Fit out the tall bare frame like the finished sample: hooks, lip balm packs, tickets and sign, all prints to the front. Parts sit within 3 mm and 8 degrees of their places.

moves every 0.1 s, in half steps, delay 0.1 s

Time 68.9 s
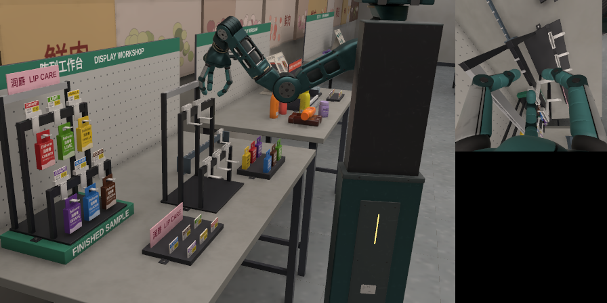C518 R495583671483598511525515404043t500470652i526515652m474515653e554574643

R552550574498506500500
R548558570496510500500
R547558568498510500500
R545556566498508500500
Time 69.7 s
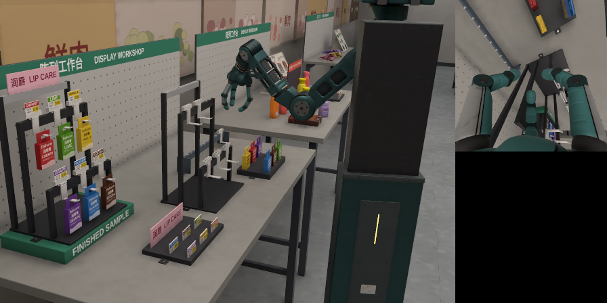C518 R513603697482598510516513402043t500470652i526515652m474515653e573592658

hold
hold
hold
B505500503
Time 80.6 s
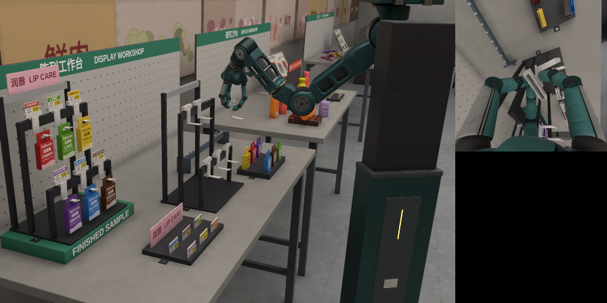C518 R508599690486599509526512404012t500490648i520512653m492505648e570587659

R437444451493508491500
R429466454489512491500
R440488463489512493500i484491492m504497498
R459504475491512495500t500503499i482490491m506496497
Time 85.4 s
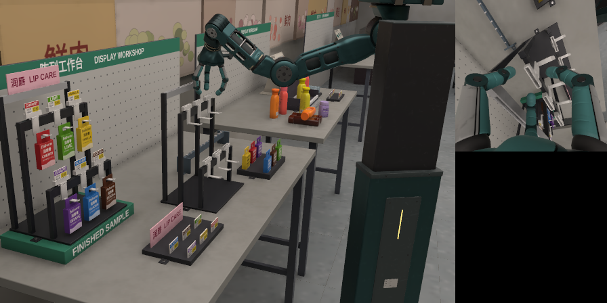C518 R490583677490599506519508402064t500459652i534520653m466520653e553563653

R579512517507488525500m498501500
R584536520506492521500
R582554519504496517500
R576566519504500515500
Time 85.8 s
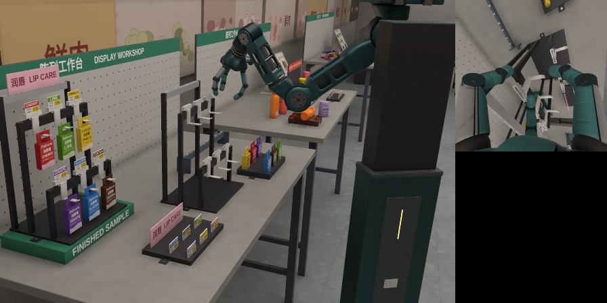C518 R507588681472596509524516404069t500457652i537522652m463521653e566584654

R572570518505504513500
R570570518503506510500
R570572518503506510500
R570572518503506510500
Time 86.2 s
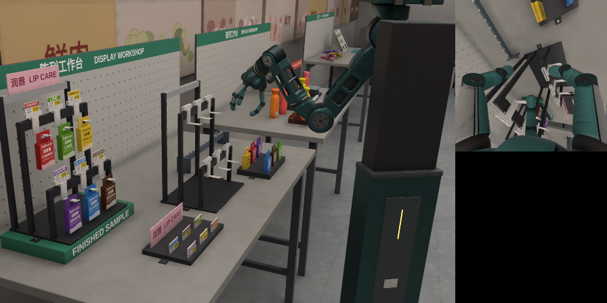C518 R522603685463592513519521404069t500457652i537522652m463521653e587602654

R570572518503506510500
R570572518503506510500
R568574518503506510500
R566576520503506510500
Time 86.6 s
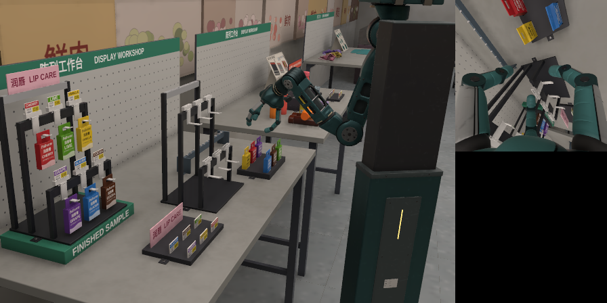C518 R538619689456588517513525404069t500457652i537522652m463521653e613612652

R564578519503506508500
R560580519503504508500
R558580519503504508500
R552580520503502508500
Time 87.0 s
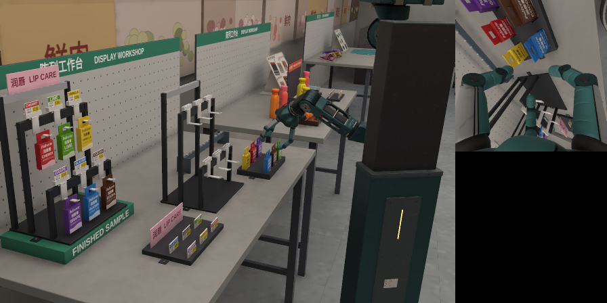C518 R552636694451585520508527404069t500457652i537522652m463521653e638614646

R544578521503500508500
R532564518503498506500
R521546512502498504500
R509524507
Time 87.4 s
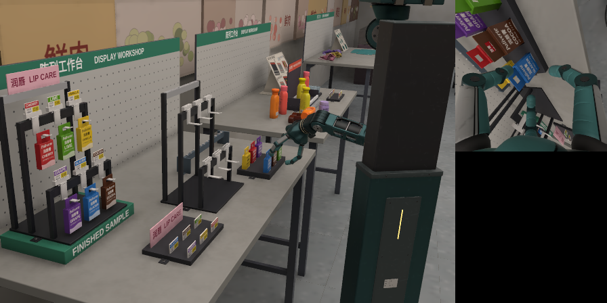C518 R560652698446582521507529405069t500457652i537522652m463521653e650612639

hold
hold
hold
hold
R487510505500498502500
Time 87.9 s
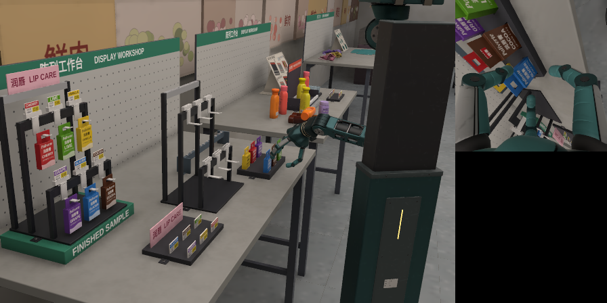C518 R561653698446581521507529405069t500457652i537522652m463521653e651611637

R473518507
R469520509
R473520509502500500500t500503500i498499500m503499500
R477518509t500508500i493496500m507496500
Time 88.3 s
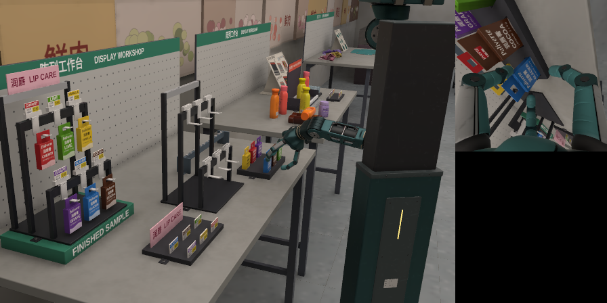C518 R556657700445581521507529405069t500457652i537522652m463521653e647612639

R481514506t500506500i496498500m504498500
R490508503t500504499i494497499m506497499
Rt500506498i491495497m509495497
Rt500509498i489494497m512493497
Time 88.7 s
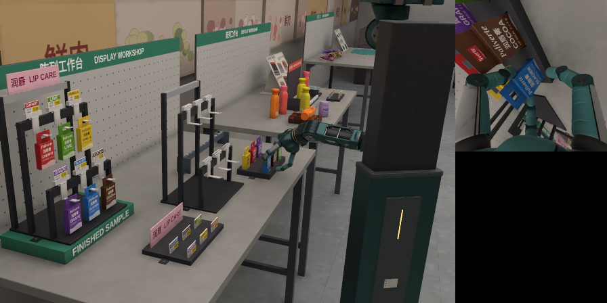C518 R552660701445581521507530405058t500462652i532518652m467519652e644613642

Rm510494497
Rt500510498i494497499m511493497
hold
R500498500
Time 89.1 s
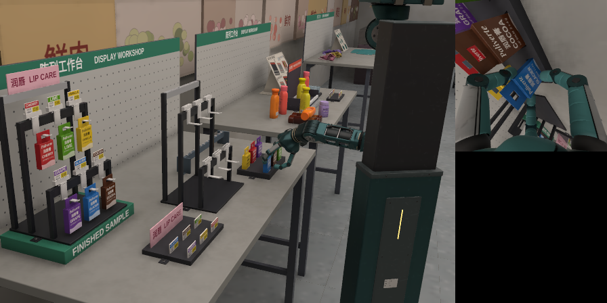C518 R552660701445581521507530405049t500463652i522513649m469518652e644613642

R500488500
R500476500
R498472496
R493470487
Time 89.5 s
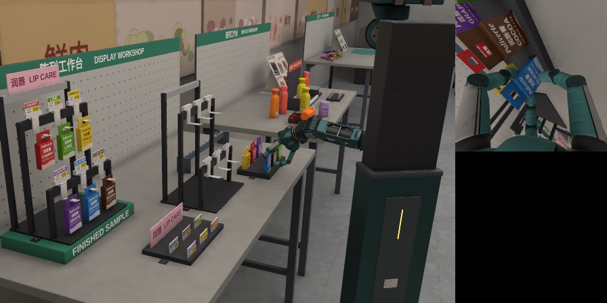C518 R552656701445581521507530405048t500463652i521512649m469518652e644613642

R482474464500500502500
R469480440
R460490423
R455496414502498502500
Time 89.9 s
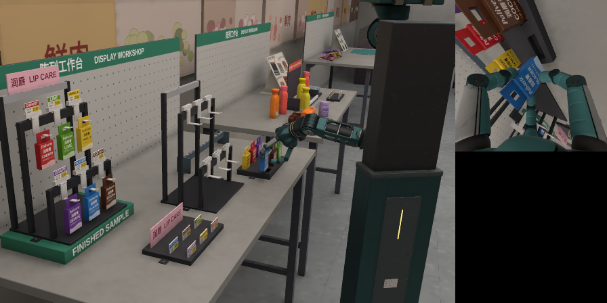C518 R548651691444580522507530405048t500463652i521512649m469518652e645613644

R456504412
R456510412
R454512412
R454514412
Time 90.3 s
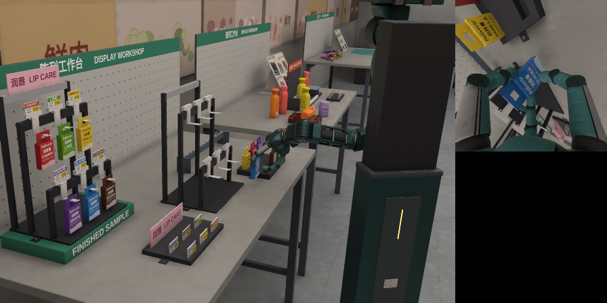C518 R538652672443579522507531405048t500463652i521512649m469518652e639614649

R453514414498500502500
R453512414
R453508418
R454504424498500500500
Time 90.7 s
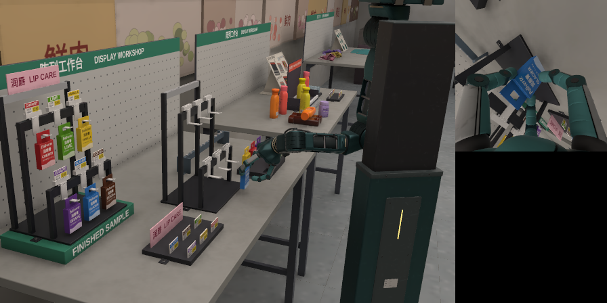C518 R527655653443579522506531405048t500463652i521512649m469518652e626614646

R462502441
R472498461498500502500
R484498482
hold
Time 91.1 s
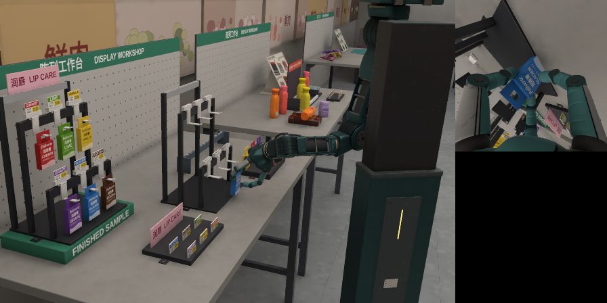C518 R520655642442578522505530405048t500464652i521512649m469518652e614612640

R502500502
hold
R498500500
R487500505502500498500
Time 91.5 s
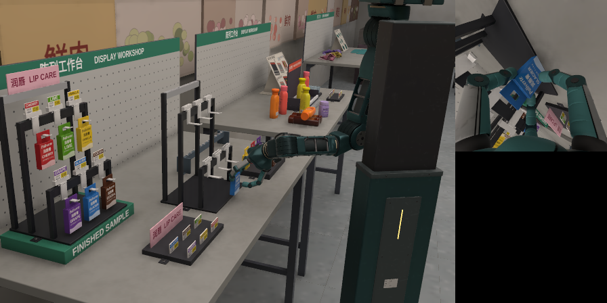C518 R519655642442578522505530405048t500463652i521512649m469518652e614612640

R477500511502500496500
R472500513
R473502511
R473502511
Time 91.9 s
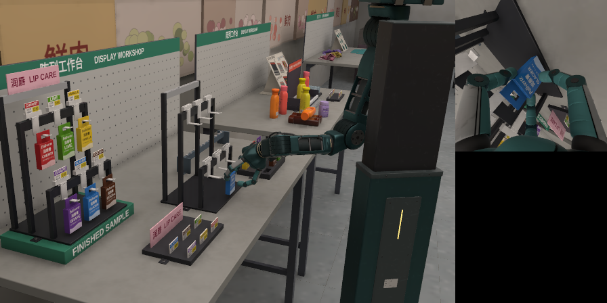C518 R515656644443579522506531405048t500463652i521512649m469518652e610611639

R475504509
R483508506
R492510503
hold
